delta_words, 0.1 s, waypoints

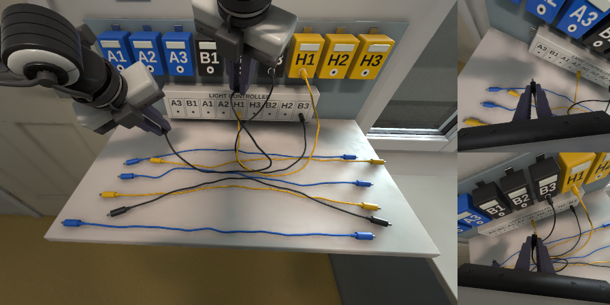R 22 198 375, 2 87 49, 86 24 -46, 12. L -156 295 359, 15 84 52, 86 -37 36, 12. Base. Camera 407, 0 73 69, 100 0 0

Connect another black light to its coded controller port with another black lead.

R left 49 up 4 away 48 tipaway 3 ccw 13 tipleft 2 close 12 L right 17 down 13 away 46 tipaway 3 cw 12 tipright 3 close 11 B501500500
